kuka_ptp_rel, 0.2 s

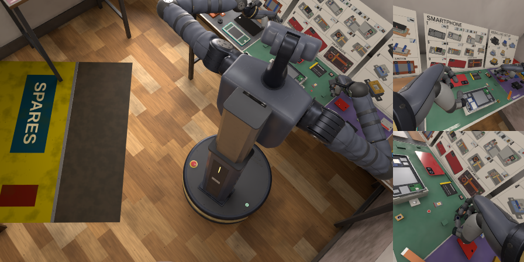R joints 25 59 -37 130 48 -66 36, 442 -187 848, -4 14 -99, 93 36 1, 4, tips 17 33 106, 18 61 107, 7 44 66, -10 41 60, -21 41 54. L joints 59 78 -68 121 109 -30 29, 451 166 963, -19 -75 -63, -97 24 0, 12, tips 17 -28 107, 17 -66 108, 6 -44 74, -10 -40 66, -21 -39 60. Torso joints 642. Base. Camera -596 -141 2164, 33 22 -92, 62 -79 4

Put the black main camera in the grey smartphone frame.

R: PTP_REL {A1 5.80, A2 -6.28, A3 -3.07, A4 -1.03, A5 2.94, A6 -2.81, A7 -6.31}
R: GRIP(0.0)
L: GRIP(11.8)
